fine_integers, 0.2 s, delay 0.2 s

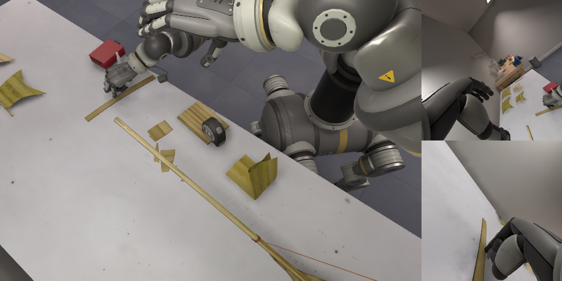R 784 -22 762, 44 -2 -90, 79 48 38, 0, tips 18 37 67, 14 40 105, 5 37 63, -8 34 56, -19 33 51. L 571 272 1206, 37 -26 -89, -74 50 -45, 66, tips 12 0 104, 18 -79 105, 4 -78 106, -11 -79 102, -23 -80 90. Camera 578 566 1466, -8 -48 -87, -99 14 1
78406,-2237,76159,13936,23368,3069,0,1760,3707,6735,1441,4030,10464,491,3653,6259,-823,3398,5551,-1882,3282,5050,57095,27237,120610,-13461,25262,-6086,6597,1215,16,10431,1769,-7874,10545,364,-7809,10553,-1071,-7855,10197,-2307,-8006,8979

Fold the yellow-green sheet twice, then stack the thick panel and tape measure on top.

77283,-3049,78247,13789,24119,2664,0,1829,3734,6800,1385,4065,10464,489,3633,6298,-821,3406,5533,-1861,3292,5072,57163,27223,120607,-13464,25261,-6086,6607,1220,19,10431,1765,-7892,10542,367,-7827,10553,-1068,-7873,10196,-2292,-8000,8955
